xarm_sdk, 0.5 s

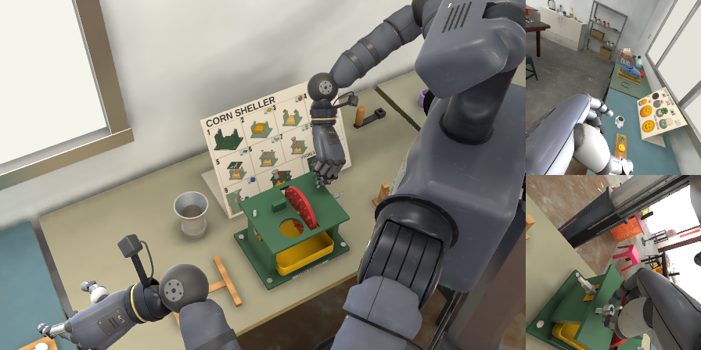R 325 -192 984, 21 30 -93, -82 58 1, 5, tips 15 33 124, 15 62 125, 7 44 66, -10 42 59, -21 41 53. L 537 439 1220, 83 -15 -53, -18 -98 0, 51, tips 15 -2 125, 15 -93 125, 6 -44 74, -10 -40 66, -22 -39 60. Base. Camera 65 708 2071, 27 -59 -76, -90 -43 1
right.set_servo_cartesian([324.8, -191.6, 984.1, 179.4, 21.5, -125.6])
right.set_gripper_position(41)
right.move_thumb(15.4, 33.1, 124.2)
right.move_index(15.4, 61.6, 125.0)
right.move_middle(6.8, 43.7, 66.0)
right.move_ring(-9.8, 41.7, 58.5)
right.move_little(-21.3, 40.7, 53.1)
left.set_servo_cartesian([537.4, 439.4, 1220.3, 179.8, -57.8, -10.2])
left.set_gripper_position(455)
left.move_thumb(14.8, -1.8, 124.5)
left.move_index(14.8, -92.6, 125.1)
left.move_middle(6.2, -43.7, 74.3)
left.move_ring(-9.8, -39.9, 66.2)
left.move_little(-21.5, -38.9, 59.7)
base.move(0.0, 0.0, 0.0)

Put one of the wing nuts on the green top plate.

right.set_servo_cartesian([325.1, -192.6, 967.4, 178.4, 21.0, -126.0])
right.set_gripper_position(0)
right.move_thumb(15.6, 38.5, 123.0)
right.move_index(16.0, 55.8, 123.5)
right.move_middle(6.7, 43.7, 66.3)
right.move_ring(-9.9, 41.7, 58.6)
right.move_little(-20.8, 40.7, 53.3)
left.set_servo_cartesian([537.4, 439.2, 1220.3, 179.8, -57.8, -10.2])
left.set_gripper_position(456)
left.move_thumb(15.4, -2.1, 124.8)
left.move_index(14.7, -91.8, 125.1)
left.move_middle(6.3, -43.7, 74.6)
left.move_ring(-9.9, -40.0, 66.1)
left.move_little(-21.3, -38.9, 59.7)
